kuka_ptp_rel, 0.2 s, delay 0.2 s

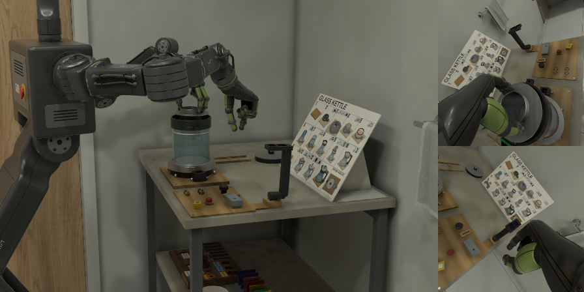R joints 108 75 -101 121 76 -62 38, 458 -287 255, -1 0 -100, 97 22 -1, 3, tips 15 34 124, 16 60 126, 7 43 74, -10 40 66, -21 39 59. L joints 56 32 -35 99 70 -91 -12, 511 130 232, -1 2 -100, -53 85 2, 63, tips 15 -7 125, 24 -85 125, 6 -87 125, -10 -43 56, -22 -42 50. Torso joints 454. Base. Camera -401 -1772 623, 46 86 -24, 88 -47 0

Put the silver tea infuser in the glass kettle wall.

R: GRIP(2.8)
L: PTP_REL {A1 -1.45, A2 0.19, A3 -0.57, A4 1.14, A5 -1.76, A6 1.68, A7 -0.31}
L: GRIP(48.7)
